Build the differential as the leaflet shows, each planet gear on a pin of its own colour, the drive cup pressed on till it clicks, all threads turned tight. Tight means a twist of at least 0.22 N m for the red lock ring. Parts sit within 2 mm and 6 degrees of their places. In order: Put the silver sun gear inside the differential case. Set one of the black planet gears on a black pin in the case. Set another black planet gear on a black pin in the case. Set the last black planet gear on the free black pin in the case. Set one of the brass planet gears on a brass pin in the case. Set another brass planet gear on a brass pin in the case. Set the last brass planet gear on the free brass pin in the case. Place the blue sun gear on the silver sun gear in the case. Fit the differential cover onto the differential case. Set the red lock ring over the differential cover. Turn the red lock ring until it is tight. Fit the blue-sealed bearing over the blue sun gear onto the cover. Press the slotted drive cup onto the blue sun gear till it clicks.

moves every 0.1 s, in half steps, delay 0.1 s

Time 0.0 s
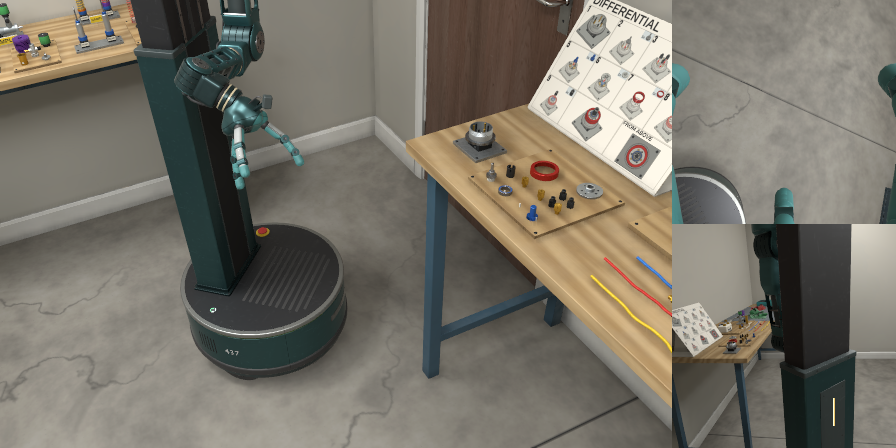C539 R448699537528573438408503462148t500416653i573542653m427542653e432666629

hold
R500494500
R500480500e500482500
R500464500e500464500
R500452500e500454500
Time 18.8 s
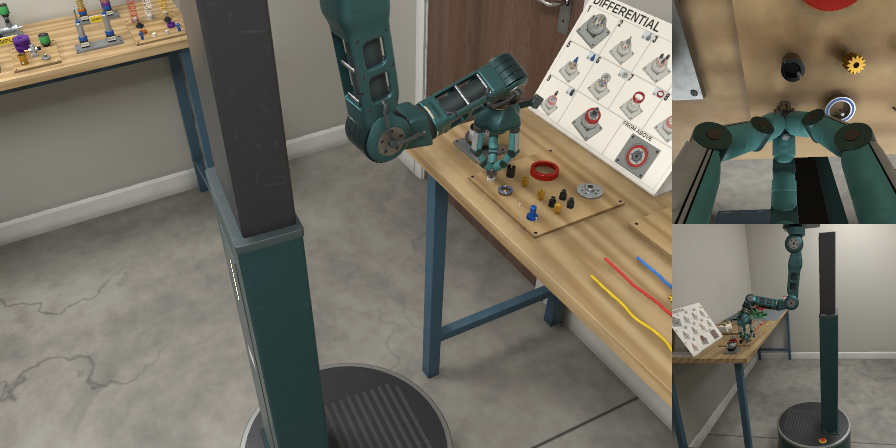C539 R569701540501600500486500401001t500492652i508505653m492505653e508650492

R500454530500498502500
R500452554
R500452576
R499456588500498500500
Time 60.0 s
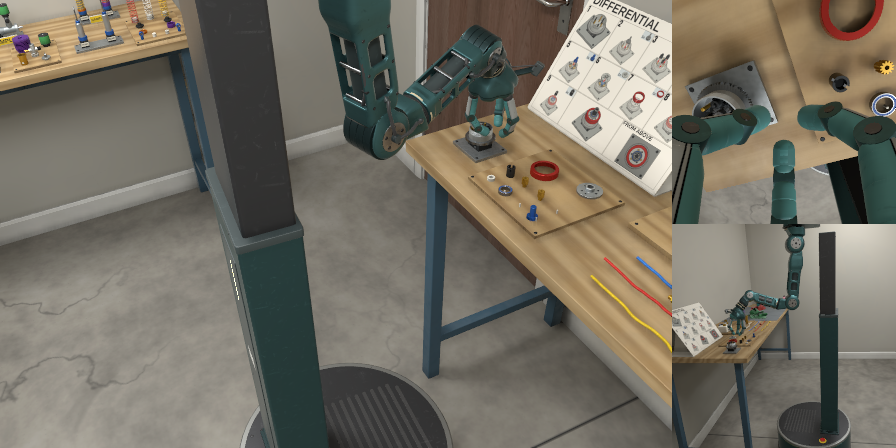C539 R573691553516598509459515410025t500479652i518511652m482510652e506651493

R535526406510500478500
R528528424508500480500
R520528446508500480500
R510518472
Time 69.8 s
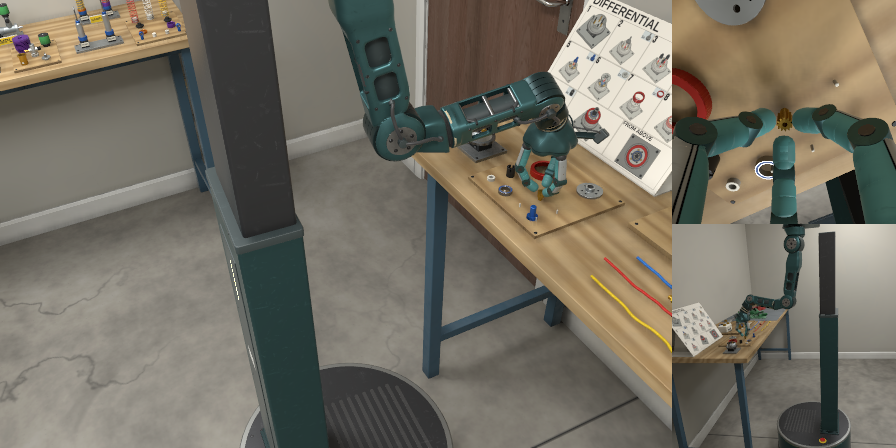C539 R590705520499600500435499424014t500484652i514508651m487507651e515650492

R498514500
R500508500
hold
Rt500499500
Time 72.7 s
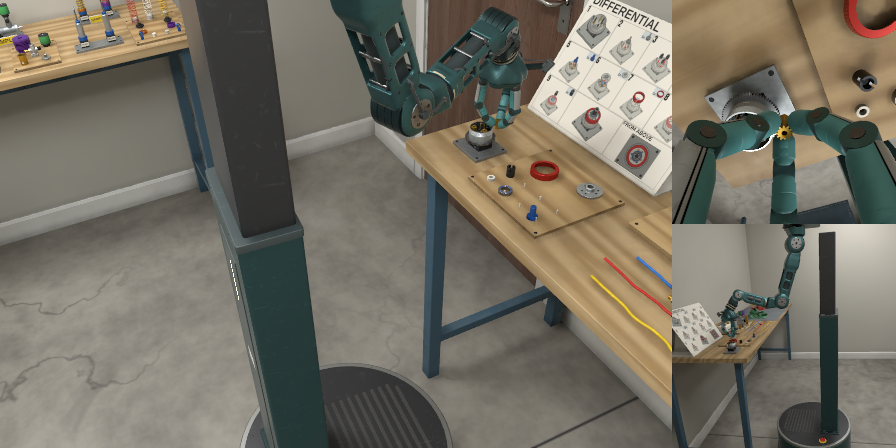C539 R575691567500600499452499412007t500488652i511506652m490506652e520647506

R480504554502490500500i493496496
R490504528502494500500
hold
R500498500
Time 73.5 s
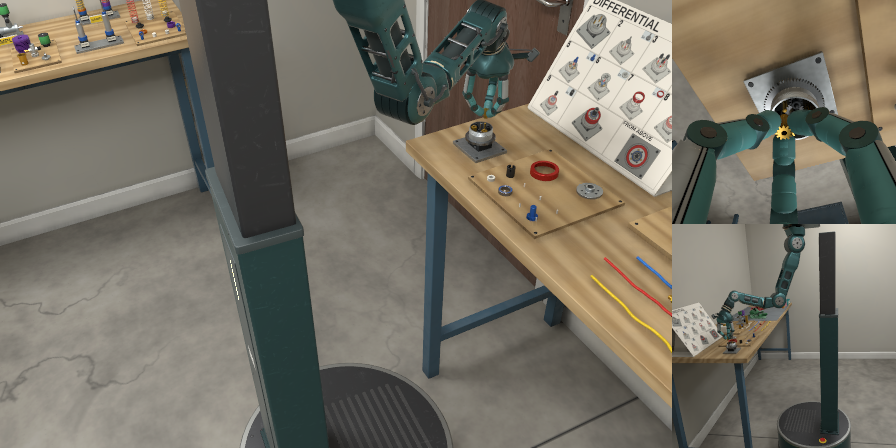C539 R571691577500600500457500410007t500488652i510506652m490506652e521645512

R502510500
R500512500
R500512500
R500510500
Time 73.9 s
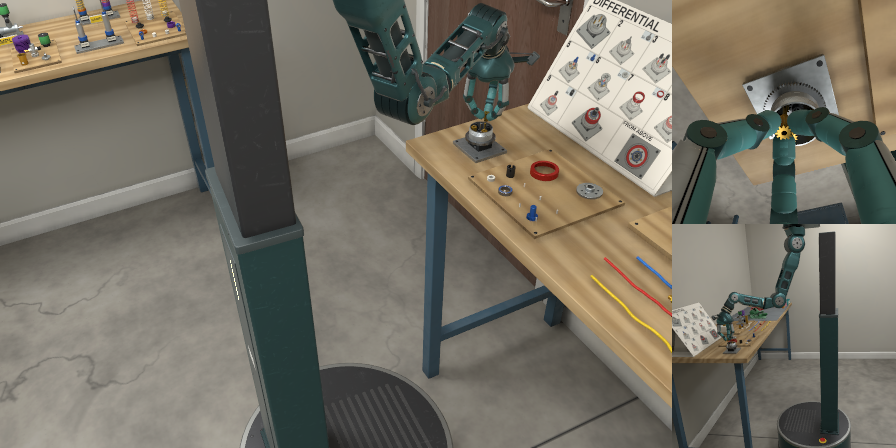C539 R571694577500600500457500410007t500488652i510506652m490506652e521645512

R500510500
R500510500
hold
R500502500
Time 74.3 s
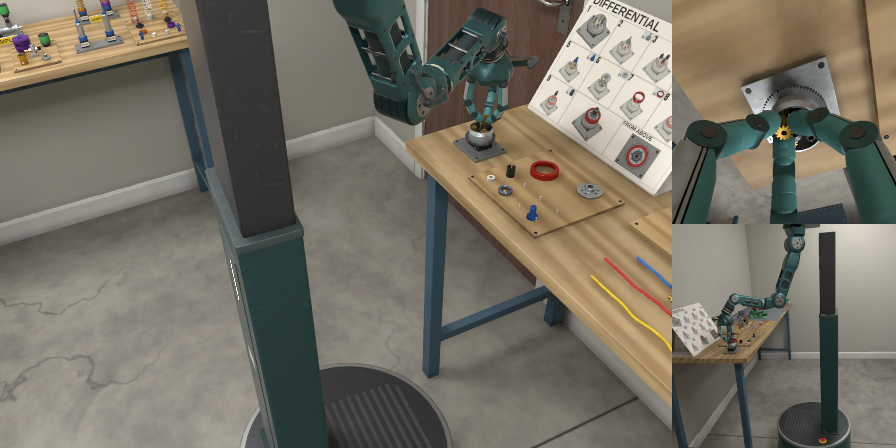C539 R571696577500600500457500410007t500488653i510506652m490506652e521645512

Rt500506497i494496497
hold
Rt500504498i496497498m504497498
R500498500t500501499i498499499m502499499
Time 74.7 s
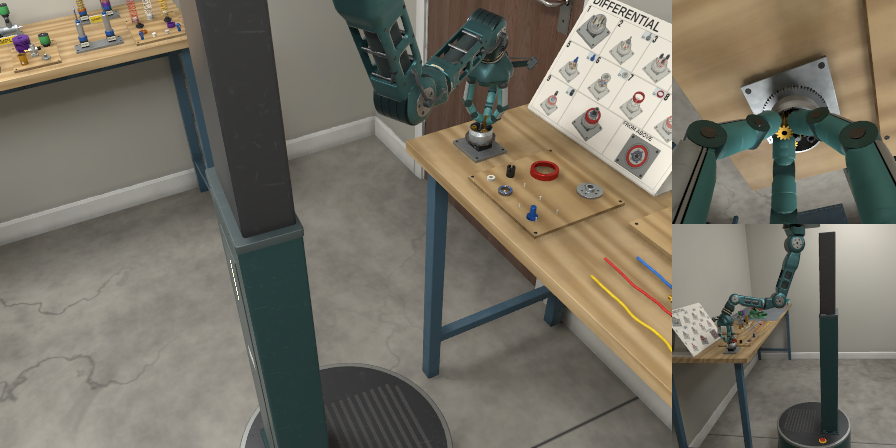C539 R571696577500600500457500410007t500488652i511506652m490506652e521645512

Rt500499500i500500499m499500500
R502498500t500498500i501501500m499501500
Rt500498500i502501500m498501500
Rt500497500i502501500m498501500
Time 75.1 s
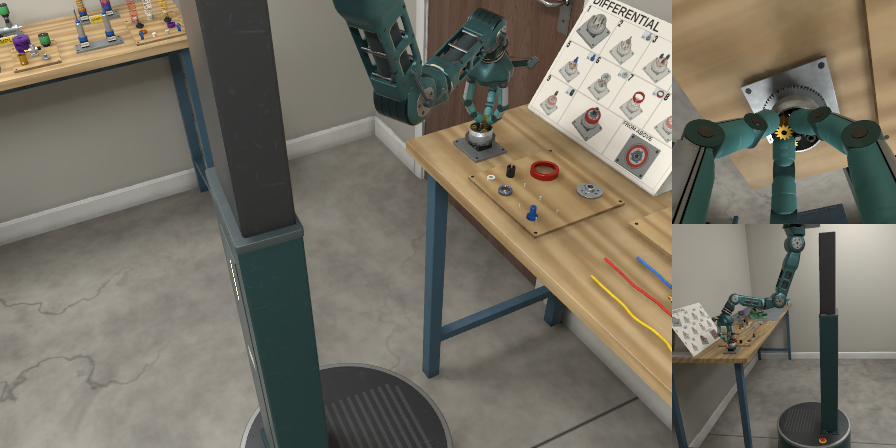C539 R572695577500600500457500410010t500486653i512507652m488507652e521645512

Rt500494500i505503500m495503500
R498494500t500492500i506504500m493504500
R498488500
R500476500
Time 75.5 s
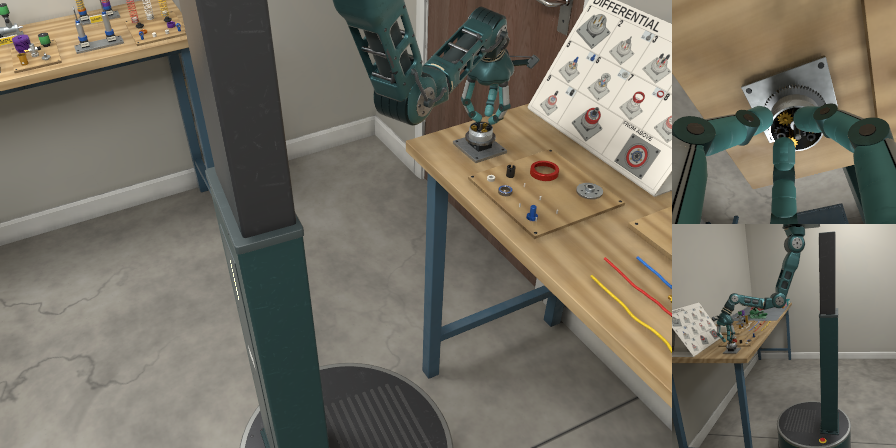C539 R572695577500600500457500410023t500480653i517510652m483510652e521645512

R502468494
R504472468500498494500
R506484436502498490500
R509496408502498486500
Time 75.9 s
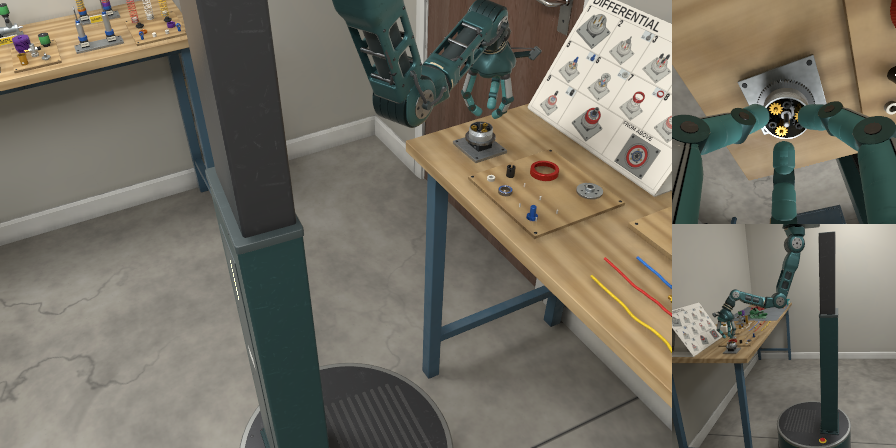C539 R572689573503600500458501409027t500478652i519511653m481511652e521646511

R511502392502498486500
R511506384502498486500
R513508384502500486500
R513512386502500486500
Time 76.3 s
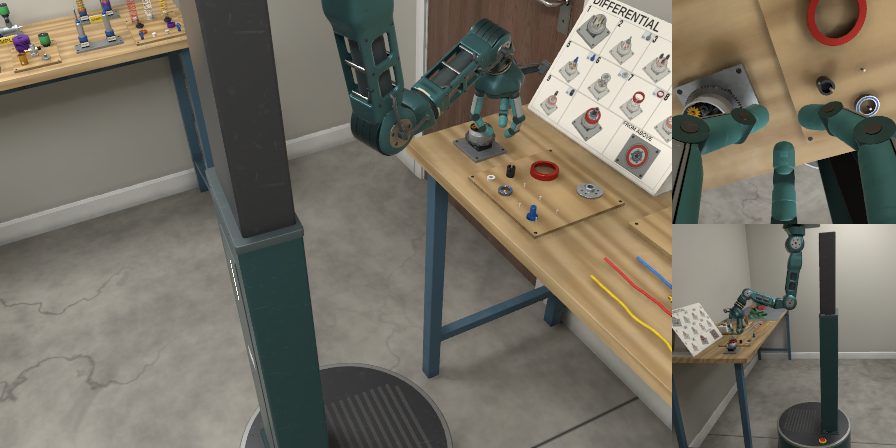C539 R575689551513599503460508409028t500478652i519511653m481511652e511650496

R513514388502498486500
R511514388502498488500
R513514388500500486500
R513516390500500486500
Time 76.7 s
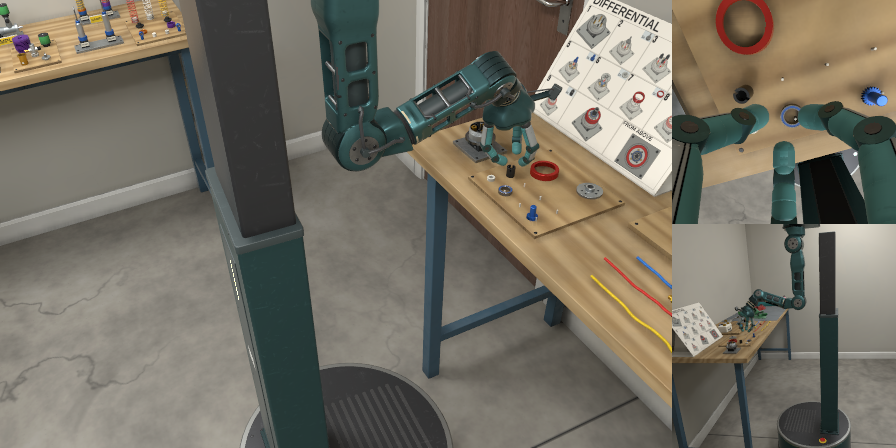C539 R577692527522597505461514409028t500478652i519511653m481511652e498651487

R511518398500498486500
R509520416502498486500
R506520440500500486500
R504512468500500492500
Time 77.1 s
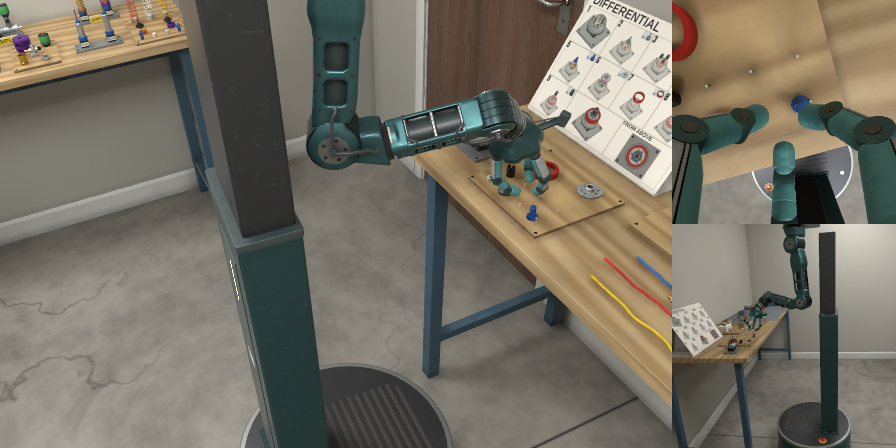C539 R580696508532595508464520409028t500478652i519511653m481511652e490650488

R502504488
hold
R500502500498500500500
hold
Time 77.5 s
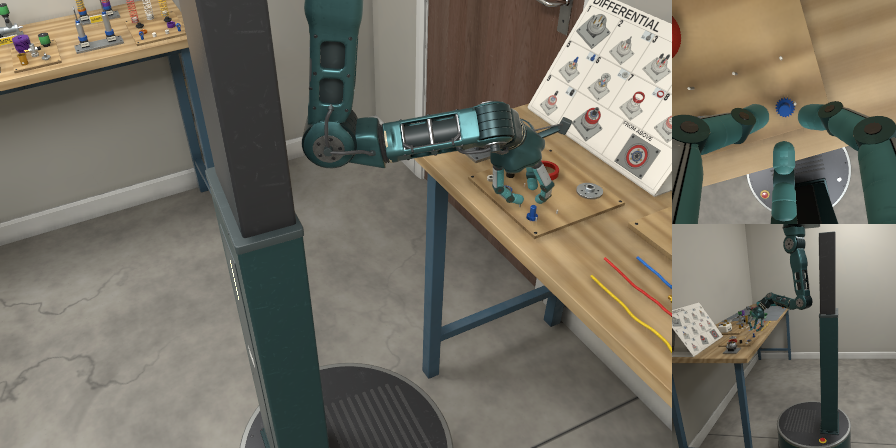C539 R580697505534594507464520409028t500478652i519511653m481511652e488650489

R500500500500500502500t500503500i497499500m502499500
R508504502498500512500t500502499i497498499m503498499
R514508502494500524500t500506498i493496497m507496497
R520512504492500532500t500501500i499500500m501500500
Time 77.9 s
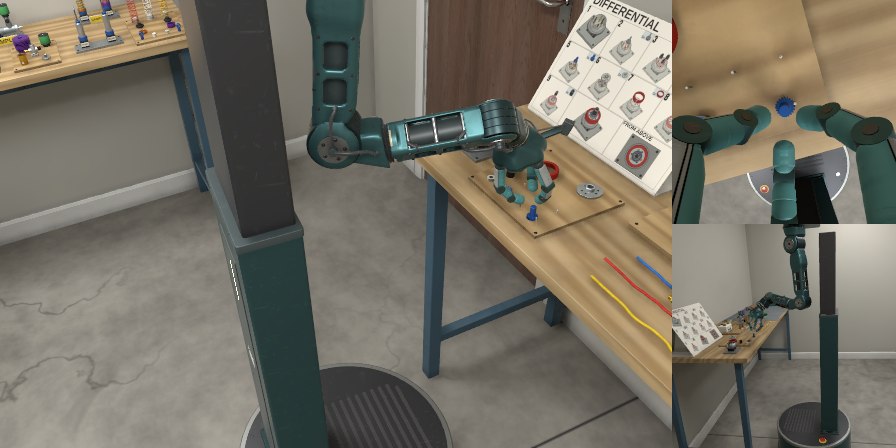C539 R581697505529596506463517409023t500480652i517510652m483510652e490650489

R518516504494500534500t500503500i497498499m503498499
R512518502494500534500t500499502i502501502m498501502
R506520500494500530500t500501500i498499500m502499500
R502520500496500518500t500499500i502501501m499501501
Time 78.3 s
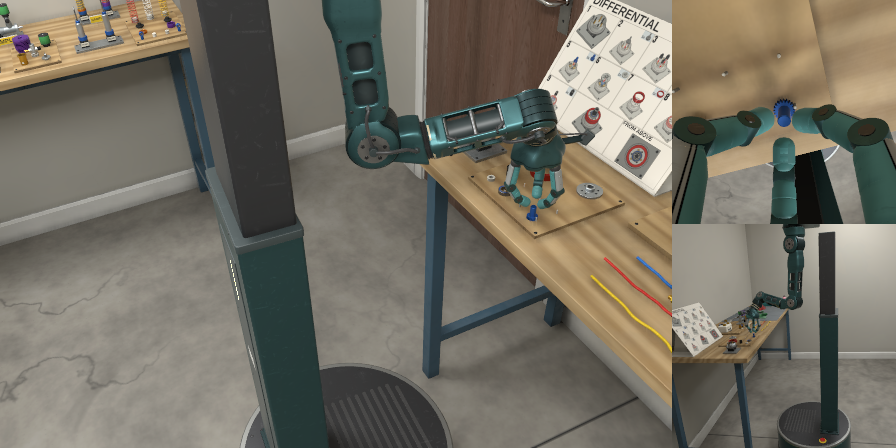C539 R583701506505600501461503408019t500482652i515509652m485509652e506651488

R498520500
R498518500
R500514500
R500508500500500500500
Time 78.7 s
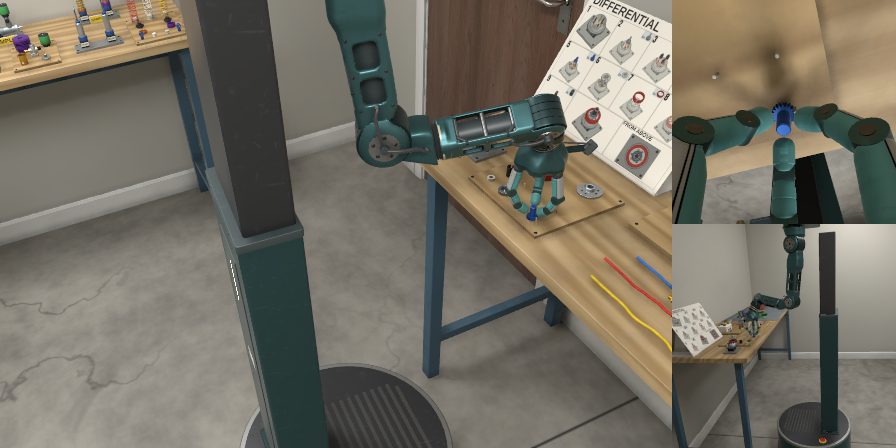C539 R583705506500600500461500408020t500481652i516509652m484509652e510650489

hold
hold
Rt500502500i498499500m502499500
Rt500504500i496498500m504498500
hold
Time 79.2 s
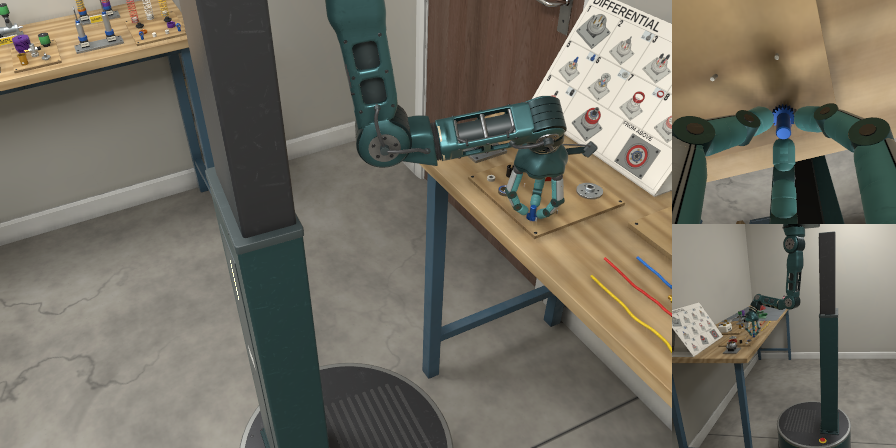C539 R583706506500600500461500408019t500482652i515509652m485509652e510650489

Rt500504500i496497500m504498500
Rt500504500i496497500m504498500
Rt500504500i496497500m504498500
Rt500499500i499500500m502499500
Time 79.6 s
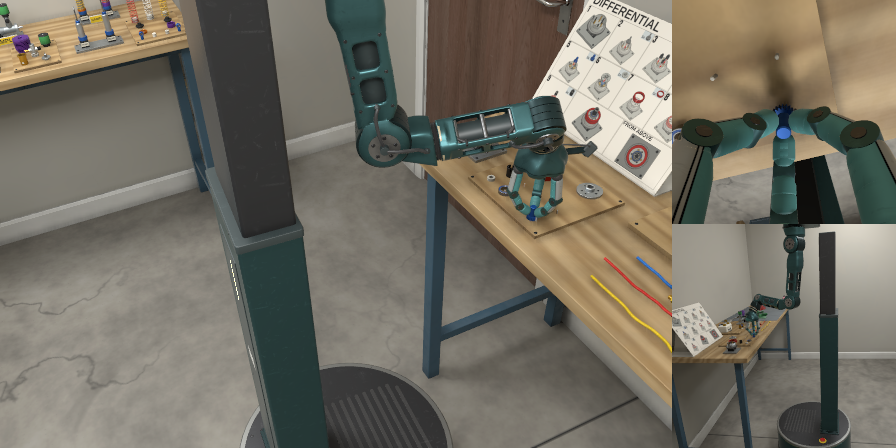C539 R583706506500600500461500408010t500486652i511507653m489506653e510650489

Rt500502498i495497497m504498497
Rt500506497i491495495m508495495
Rt500509496i489493493m510494494
hold
R500494500m510494494
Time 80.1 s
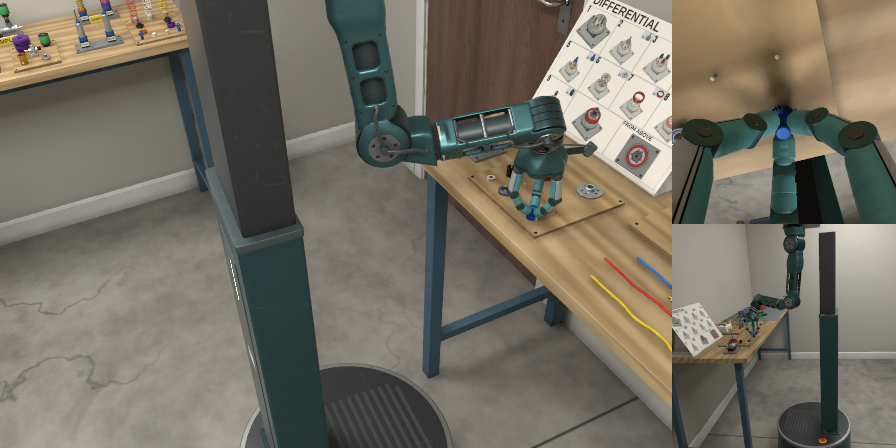C539 R583706506500600500461500408007t500487652i510506652m490506652e510650489

R500486500
R500476500
R500470504
R496466522
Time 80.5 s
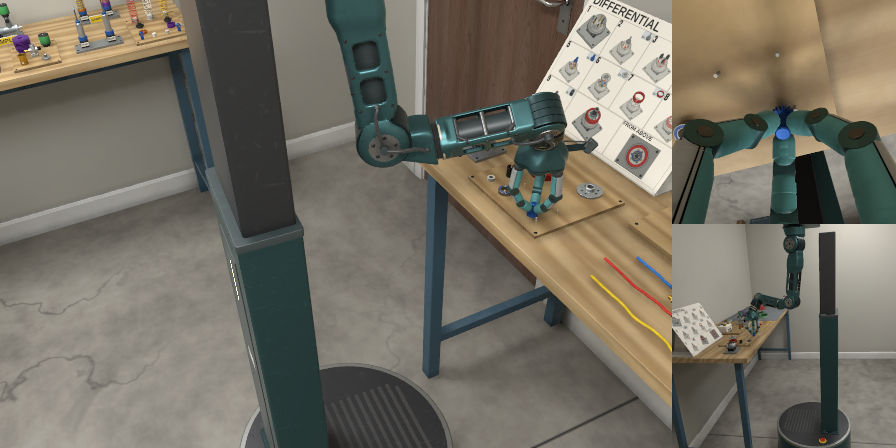C539 R583703506500600500461500408007t500487652i510506652m490506652e510650489

R492464544
R486460568500498500500
R481456588
R479456598
